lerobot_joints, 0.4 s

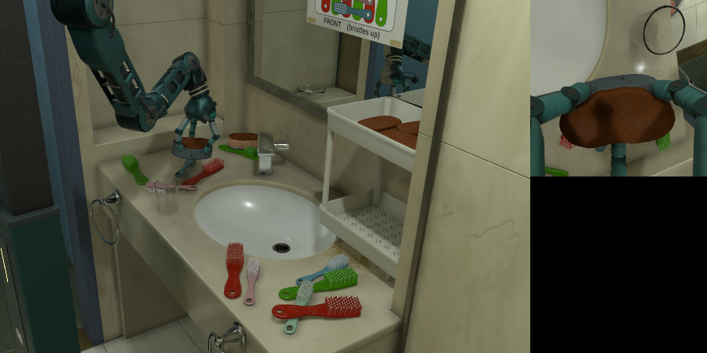R joints -28 22 90 -31 -110 -110, 447 165 185, -18 11 -98, -56 81 19, 77, tips 0 -43 153, 42 24 153, -43 25 153. Torso joints 823. Base. Camera -399 -1218 855, 57 70 -43, 78 -62 3
{"j1.pos": -28.1, "j2.pos": 22.4, "j3.pos": 90.2, "j4.pos": -31.4, "j5.pos": -110.2, "j6.pos": -110.4, "grip.pos": 52, "thumb_x.pos": 0.0, "thumb_y.pos": -42.9, "thumb_z.pos": 152.7, "index_x.pos": 41.7, "index_y.pos": 24.1, "index_z.pos": 152.8, "middle_x.pos": -42.7, "middle_y.pos": 24.6, "middle_z.pos": 152.9, "t1.pos": 823.1, "forward.pos": 0.0, "left.pos": 0.0, "turn_left.pos": 0.0}

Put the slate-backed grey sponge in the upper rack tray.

{"j1.pos": -16.1, "j2.pos": 23.3, "j3.pos": 100.2, "j4.pos": -34.0, "j5.pos": -110.6, "j6.pos": -128.6, "grip.pos": 42, "thumb_x.pos": 0.0, "thumb_y.pos": -39.1, "thumb_z.pos": 152.0, "index_x.pos": 37.2, "index_y.pos": 21.8, "index_z.pos": 151.9, "middle_x.pos": -37.2, "middle_y.pos": 21.4, "middle_z.pos": 152.0, "t1.pos": 823.1, "forward.pos": -0.1, "left.pos": 0.0, "turn_left.pos": 0.0}
